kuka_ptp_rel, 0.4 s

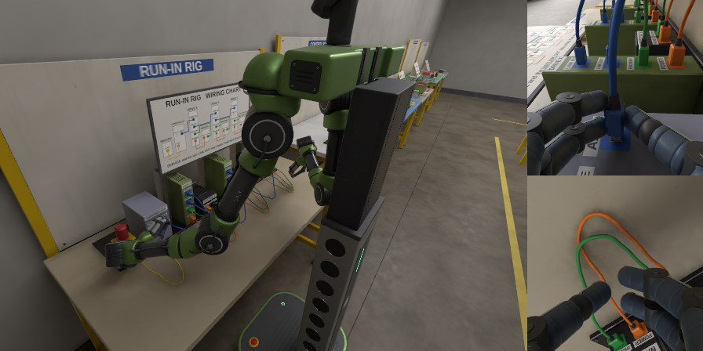R joints 42 -16 125 -20 -86 -100, 345 -447 115, 41 8 -91, 41 88 26, 6, tips 0 -12 146, 12 11 146, -12 11 147. L joints 35 17 60 53 -95 -117, 532 273 121, 25 -96 10, 13 -6 -99, 8, tips 0 13 146, 12 -14 146, -12 -11 147. Torso joints 689. Base. Camera -261 711 843, 50 -71 -50, -80 -60 5

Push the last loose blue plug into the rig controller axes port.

R: PTP_REL {A1 -0.14, A2 0.12, A3 -0.15, A4 -0.09, A5 -0.06, A6 0.11}
R: GRIP(5.8)
L: PTP_REL {A1 -0.91, A2 1.87, A3 -2.89, A4 0.16, A5 1.30, A6 -0.26}
L: GRIP(0.0)
